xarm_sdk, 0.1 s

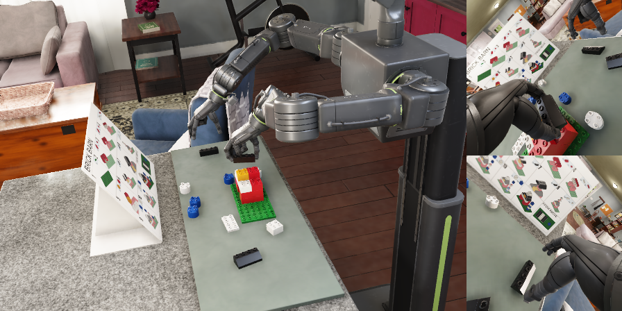R 520 -334 90, 0 0 -100, 100 -1 0, 77, tips 13 -5 105, 20 84 106, 5 84 105, -8 34 55, -18 33 50. L 443 -93 118, 0 -1 -100, -96 27 0, 58, tips 12 -5 105, 19 -75 106, 6 -75 105, -8 -36 47, -18 -35 43. Base. Camera 670 1156 853, -13 -86 -50, -97 21 -9
right.set_servo_cartesian([519.5, -334.1, 90.4, -179.9, 0.0, 89.7])
right.set_gripper_position(809)
right.move_thumb(12.8, -5.4, 104.5)
right.move_index(20.3, 83.8, 105.5)
right.move_middle(5.3, 84.0, 105.3)
right.move_ring(-8.3, 34.0, 55.4)
right.move_little(-17.5, 32.9, 50.0)
left.set_servo_cartesian([443.0, -93.3, 117.8, -180.0, -0.3, -105.6])
left.set_gripper_position(611)
left.move_thumb(12.3, -4.8, 104.8)
left.move_index(19.5, -75.4, 105.8)
left.move_middle(5.8, -75.2, 105.1)
left.move_ring(-8.1, -35.6, 47.1)
left.move_little(-18.4, -34.9, 42.6)
base.move(0.0, 0.0, 0.0)

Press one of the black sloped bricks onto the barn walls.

right.set_servo_cartesian([519.6, -334.2, 91.0, -180.0, 0.0, 89.7])
right.set_gripper_position(807)
right.move_thumb(12.9, -5.3, 104.5)
right.move_index(20.1, 83.0, 105.5)
right.move_middle(5.3, 84.2, 105.3)
right.move_ring(-8.3, 34.1, 54.9)
right.move_little(-17.3, 32.9, 50.0)
left.set_servo_cartesian([444.8, -81.5, 120.1, -180.1, 0.2, -92.6])
left.set_gripper_position(457)
left.move_thumb(14.3, -34.8, 99.8)
left.move_index(18.5, -62.7, 105.7)
left.move_middle(4.8, -59.2, 102.2)
left.move_ring(-8.2, -35.0, 47.7)
left.move_little(-18.1, -35.0, 43.2)
